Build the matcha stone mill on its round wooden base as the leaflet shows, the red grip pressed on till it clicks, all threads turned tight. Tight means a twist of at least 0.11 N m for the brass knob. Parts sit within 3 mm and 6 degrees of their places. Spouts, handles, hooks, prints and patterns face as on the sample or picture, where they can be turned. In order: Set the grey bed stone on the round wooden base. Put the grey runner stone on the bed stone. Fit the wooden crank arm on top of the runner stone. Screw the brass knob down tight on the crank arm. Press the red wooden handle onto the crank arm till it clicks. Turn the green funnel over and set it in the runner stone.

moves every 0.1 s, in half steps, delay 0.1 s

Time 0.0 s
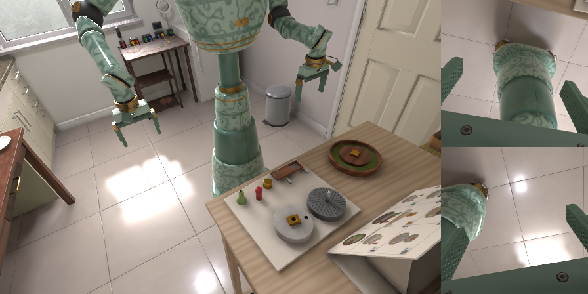C541 R417625408501600500412501453110e386535464 L576628458500600500412500452110e555570528

hold
L499498497
L497492486496504499500
L495482468491510499500e521498494
L490474450485516497500e537494488
L484466437483522496500e547490483
L476462434482528498500e555486479
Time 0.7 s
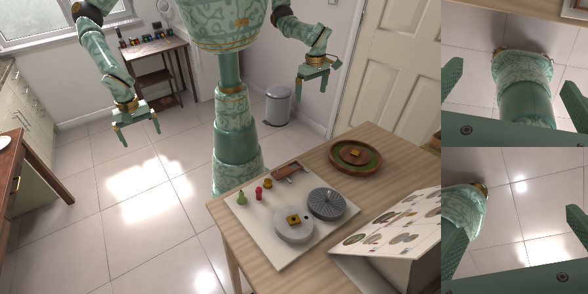C541 R417625408501600500412501453110e386536464 L575625451501600494409499459110e559569526

L467462437482532498500e565482478
L464470450485536497500e572476478
L466482468489536498500e575470480
L471496490496534499500e579464483
L482510512503530499500e579460485
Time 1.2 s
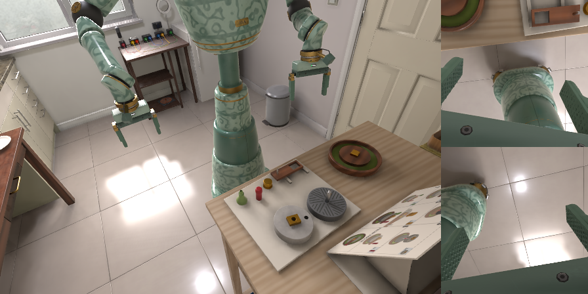C541 R417625408501600500412501453110e386536464 L567617437501598480401498487110e576564520

L500522533508526498500e577456489
L516530549513522499500e574454494
L528532559517514499500e566456498
L536532562517508499500e555460500
L538528559517504499500e547462502
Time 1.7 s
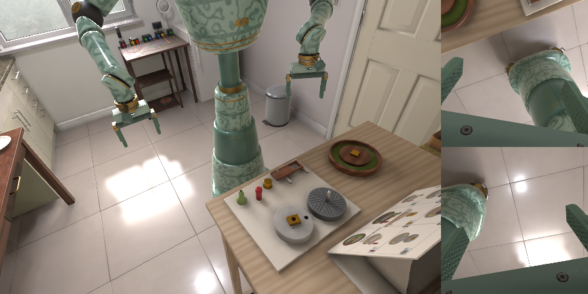C541 R417625408501600500412501453110e386536464 L568623446499599488400500509110e596552517

L535522552514502500500e537468503
L528516540510500499500e525478502
L518508524507500500500e513488502
Le506496499
hold
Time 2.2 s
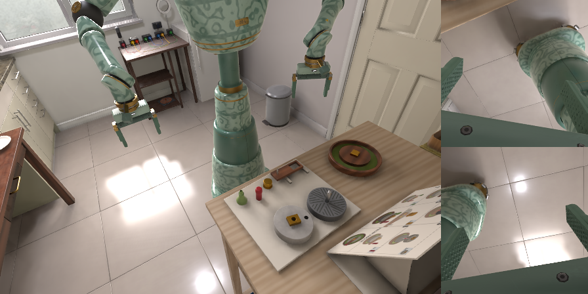C541 R417625408501600500412501453110e386536464 L576628458500600499401500511110e604545518

hold
hold
R502498501e497488491
Re492468476
Re493456464
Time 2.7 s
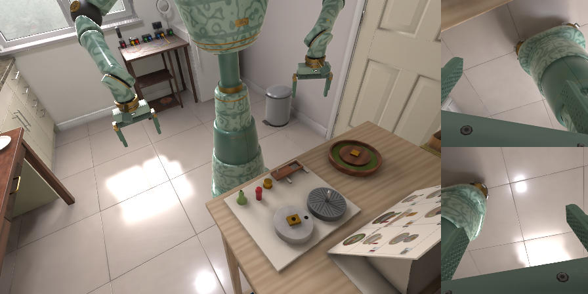C541 R417625408501600500412501453110e385535463 L576628458500600500401500511110e605545518

Re494454462
Re497458465
R499498502e499462468
R497498501e503466471
Re505472474
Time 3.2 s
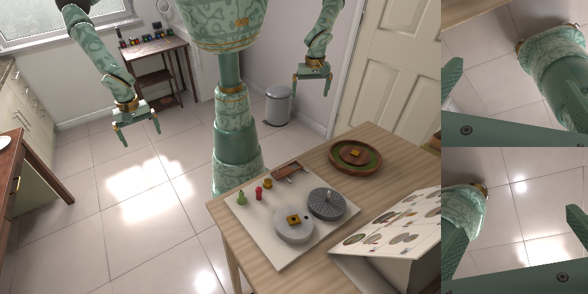C541 R417625408500600500412500453110e384524454 L576628458500600500401500511110e605545518

Re504476479
Re505480482
Re506480480
Re507484483
R499500502e505484484
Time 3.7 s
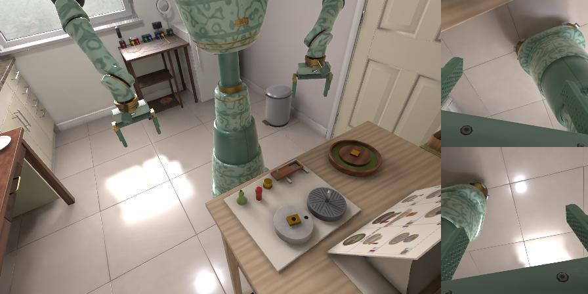C541 R417625408501600500412501453110e386517448 L576628458500600500401500511110e604545518

R498500503e505482484
Re507486486
Re507484486
Re508484484 L501500503
R501500503500502500500
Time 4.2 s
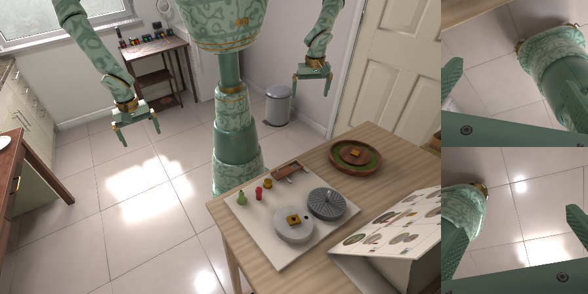C541 R417625408501600500412501453110e388513444 L576628458500600500401500511110e605545518

Re506492492
hold
hold
R500500500
hold
R500498500
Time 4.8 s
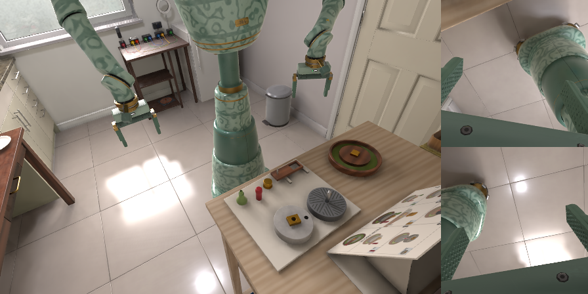C541 R417625408501600500411500454110e389512442 L576628458500600500401500511110e605545518

L500498500
Re497500501 Le503504499
hold
Re492504504 Le506508499
Re491506506 Le507510500
R499498502e490508508 Le509514501
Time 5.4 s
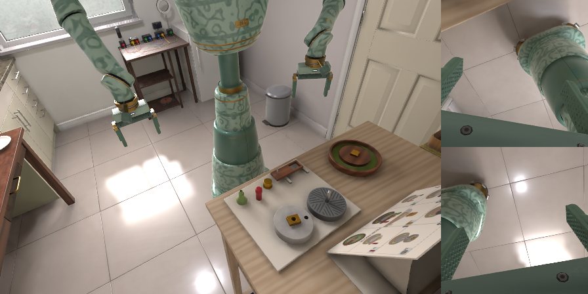C541 R417625408501600500411500454110e388512442 L576628458500600500401500511110e605546518

Re489508509 Le510514499
Re489512509 Le510516499
Re489514509 L500498500e512516501
Re488514511 Le513518499
Re487516513 Le513520499
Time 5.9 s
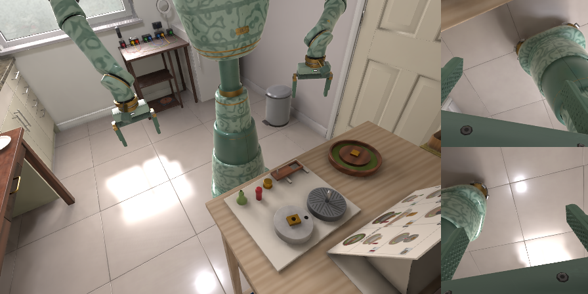C541 R417625408500600500411500454110e385515444 L576628458500600500401500511110e608550519

R502498501e486520514 Le513522499
Re486520514 Le514522497
Re487522516 Le514524497
Re486524517 Le514522497
Re486524517 Le512522496
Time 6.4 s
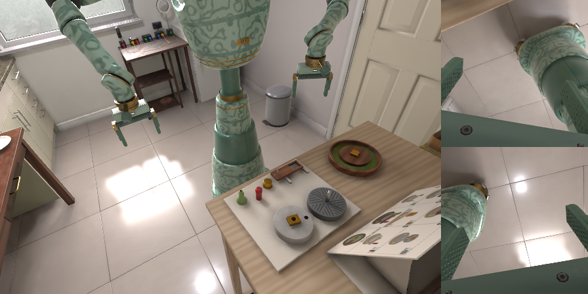C541 R417625408500600500411500454110e382520448 L576628458500600499401500511110e612556519

Re489524517 L500498500e512522496
Re489524517 Le512522496
Re489526517 Le513522494
Re491528518 Le512522493
Re492528516 Le512520493
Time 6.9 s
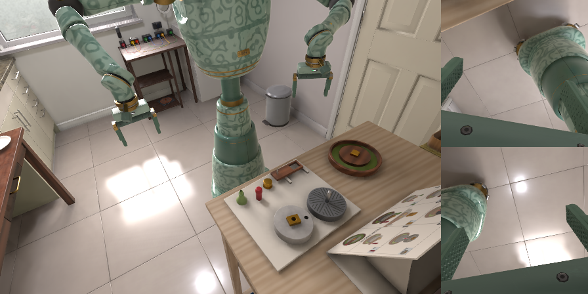C541 R417625408501600500411500453110e378526453 L576628458500600499401500511110e616562518

Re493526514 Le512518493
R501502503e493528514 Le512520493
Re492530516 Le510520492
Re493530514 Le510518492
Re494528513 Le510518492
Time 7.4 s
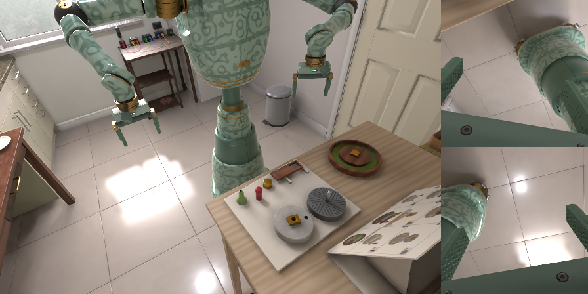C541 R417625408500600500412500453110e376534457 L576628458500600499401500511110e619567516

Re497528512 Le510518492
Re497528512 Le511518491
Re497532512 L502500501e511518491
Re496534514 L500502500501500498500e509518489
Re498530511 Le508514488
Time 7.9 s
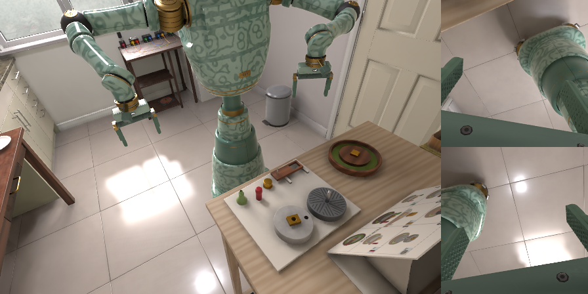C541 R417625408500600500411500453110e375542461 L576628458500600499401500511110e622572514

Re500524507 L500500500e507512493
R500502500e499520504 Le508510496
Re499516504 Le505508496
Re499514504 L499502502e504508498
Re501510503 Le504506498
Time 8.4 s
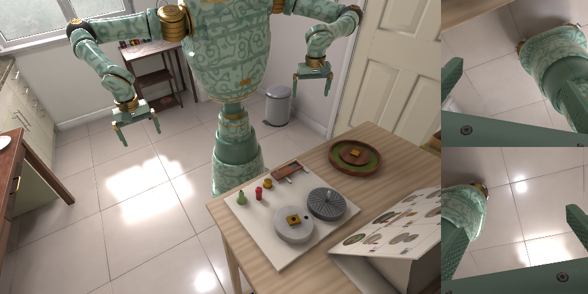C541 R417625408500600500411500454110e374548463 L576628458500600500401500511110e624575512

hold
R501502503
hold
hold
R500500500
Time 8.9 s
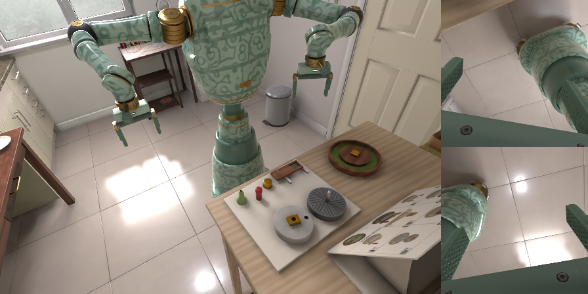C541 R417625408500600500411500453110e374549464 L576628458500600500401500511110e624576512

hold
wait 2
B502499497
B506497492
B511495487
B516492481
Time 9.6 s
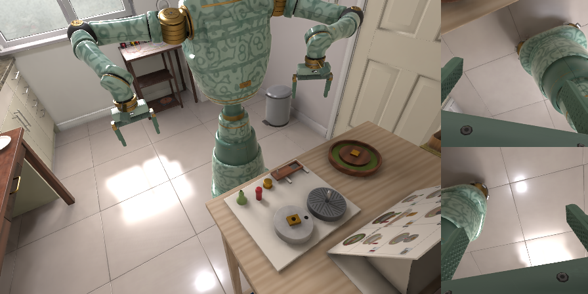C541 R416625408500600500411500455110e374549464 L575628455500600500401500512110e624576509

B520490476
B524488471
B526487468
B528485465
B529485464
